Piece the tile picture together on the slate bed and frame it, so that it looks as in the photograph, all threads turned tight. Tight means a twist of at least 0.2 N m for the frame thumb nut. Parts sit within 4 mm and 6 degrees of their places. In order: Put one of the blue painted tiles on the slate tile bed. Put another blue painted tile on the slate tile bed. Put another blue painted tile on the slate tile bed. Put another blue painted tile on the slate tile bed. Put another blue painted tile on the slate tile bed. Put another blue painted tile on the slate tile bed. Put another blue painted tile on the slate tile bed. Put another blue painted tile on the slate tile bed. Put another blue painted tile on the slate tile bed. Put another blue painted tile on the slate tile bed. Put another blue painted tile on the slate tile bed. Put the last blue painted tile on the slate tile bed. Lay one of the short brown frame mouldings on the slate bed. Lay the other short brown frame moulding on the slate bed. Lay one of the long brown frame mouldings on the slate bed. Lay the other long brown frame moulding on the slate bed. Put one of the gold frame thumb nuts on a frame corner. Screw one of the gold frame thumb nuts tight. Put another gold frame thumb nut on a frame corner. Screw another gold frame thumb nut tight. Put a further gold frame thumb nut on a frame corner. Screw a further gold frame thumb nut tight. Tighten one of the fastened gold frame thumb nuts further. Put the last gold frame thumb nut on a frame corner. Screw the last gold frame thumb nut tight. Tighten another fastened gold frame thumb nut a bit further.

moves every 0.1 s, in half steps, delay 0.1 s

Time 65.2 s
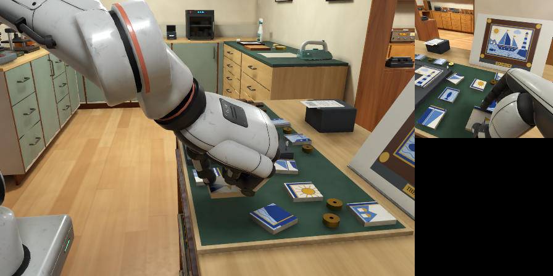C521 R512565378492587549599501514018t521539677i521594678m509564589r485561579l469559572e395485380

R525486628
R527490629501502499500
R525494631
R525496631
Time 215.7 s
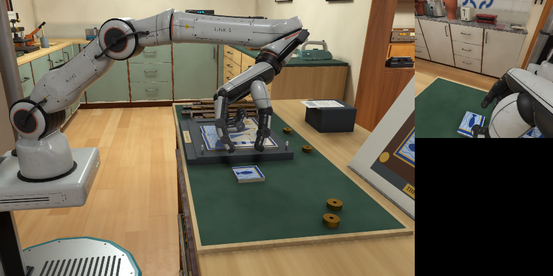C521 R524569422508587451401500484024t521535676i522599678m509562605r486557594l469555585e449519478

R499502499
R502516490500498500500
R506530480500496500500
R506536478
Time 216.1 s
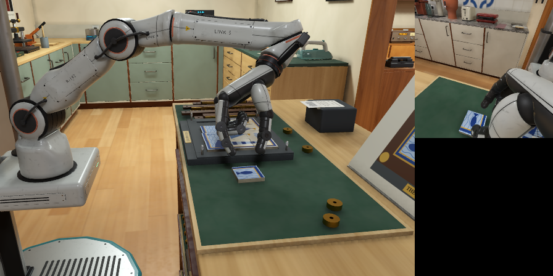C521 R525573419508587451401500483024t521535676i522599678m509562605r486557594l469555585e449520477

R505534482
R503524486
R500514492
R499504496
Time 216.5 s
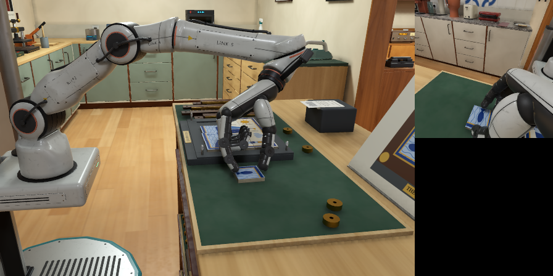C521 R526579416508587451401500483024t521535676i522599678m509562605r486557594l469555585e451521476

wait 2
Rt500502500i499497500
Rt500504500i499495500
Ri500495500
Rt500503501i500494500
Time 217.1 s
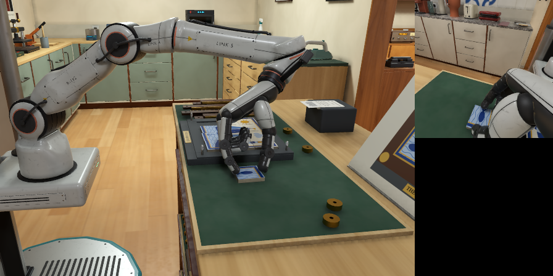C521 R526579416509587451402500483021t521537676i521597678m509561605r486557594l469555585e451521475

Rt500503501i500499500
Rt500504500
Rt500503499i500494499m499500500l501500499
Rt500509497i501487497m500500496r500500497l501501497
Rt501515495i502481495m500499495r500500496l501501496
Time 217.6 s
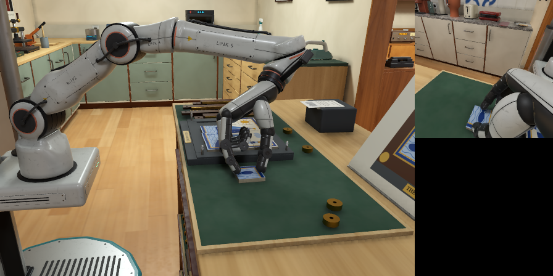C521 R526579416509587451402500483017t521540677i521595679m509562606r486557594l470555585e451521475

Rt502518495i503479494m500500495r500500496l501501496
Rm500500495r500500496l501501496
Rt502520495i503478494m500500495r500500496
R500496500m500500496r500501496l500501497
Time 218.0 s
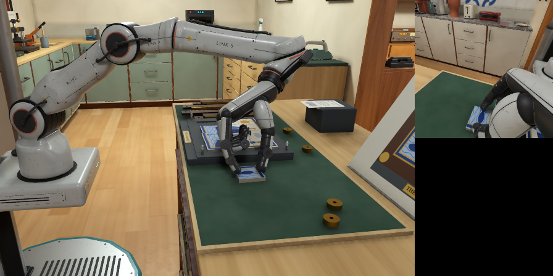C521 R526579416508587451402500483017t521539677i521594679m509562599r486557589l470557580e451521475

R500490500i503479494m500500496r500501496l500500497
R497482500t501516496i502483495m500500496r500501496l500501497
R497466500t501510497i502490497m500500496r499501496l500501497
R497452500t501508498i501492498m500501496r499501496l500501497
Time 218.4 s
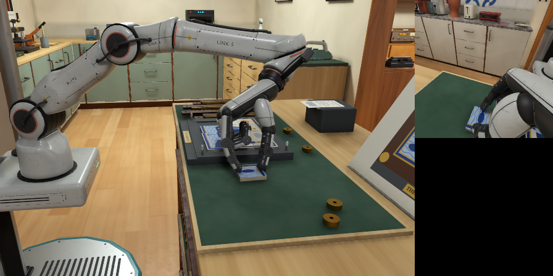C521 R526578416509587451402500483017t521539677i521593679m509562594r486558584l470558576e451521475

R497442500i501491498r499501497
R497444500t501512497i501488497m500502498r500502498l500501499
R497466500t501516496i502484495
Rt502519496i503482495
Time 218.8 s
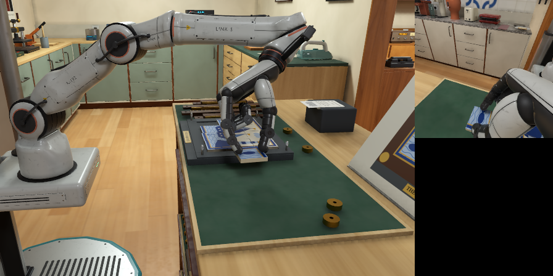C521 R526566416509587451402500482018t521538677i521593678m509563589r486559580l469559573e451521475

Rt502521495i503480494
Rt502524493i503477493
Rt502523494i503478494r499501500
Rt502521494i503479494
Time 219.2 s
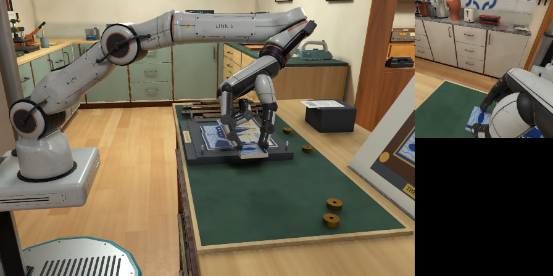C521 R526565416509587451402500483019t521538677i521593678m509564589r486560579l469560573e451522475

R497496500i503480494
R496496501t502519495i503482495
Rt502518495i503483495
Rt501517495
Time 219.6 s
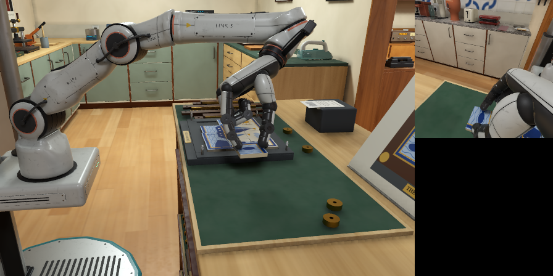C521 R526565416509587451402500483018t521539677i521593678m510564589r485561580l469560573e451522475

Rt501516496i502484495
Rt501517496
R493494510500494500500t501518495i502483495
R488490528500482500500t502519495i503481495
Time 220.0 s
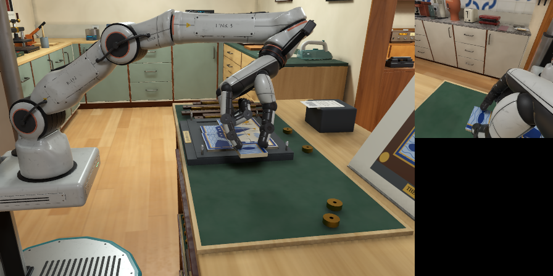C521 R526565416509587451402500482019t521538677i521593678m510564589r485561580l469560573e451521475

R481484549499472499500t502520495
R475484563499464499500i503480494
R470486576500458500500i503481494
R467488584501452501500t502519495i502482495
